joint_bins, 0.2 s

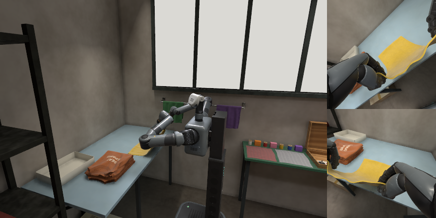R joints 51 118 -47 144 106 -37 53, 450 -215 1013, -16 45 -88, 99 6 -15, 0, tips 17 44 121, 24 57 124, 6 57 124, -13 53 121. L joints 73 38 -58 131 60 -113 98, 438 -20 1015, -14 5 -99, -99 -7 14, 0, tips 17 -42 122, 24 -56 124, 6 -57 124, -13 -52 121. Torso joints 598. Base. Camera -242 1374 1680, 39 -89 -26, -92 -40 -1

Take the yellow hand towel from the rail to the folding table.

124 121 127 125 121 127 131 0 128 128 128 128 128 128 128 128 128 128 128 128 133 133 120 126 132 139 129 0 128 128 128 128 128 128 128 128 128 128 128 128 127 128 128 128
